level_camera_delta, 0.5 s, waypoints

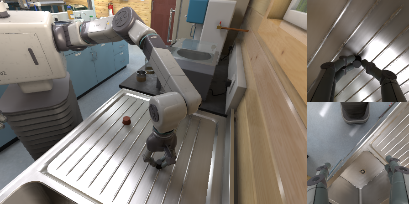R -413 265 233, 0 100 0, 93 0 37, 126, tips 0 -75 146, 12 74 147, -12 74 147. L 45 474 299, 0 100 0, -97 0 -25, 14, tips 0 16 145, 12 -14 146, -12 -16 146. Camera 1396, 3 59 81, 100 -5 0

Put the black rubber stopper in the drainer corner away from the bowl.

R500500500500500500500 L488466542500500500486t500492497i500506498m500506498
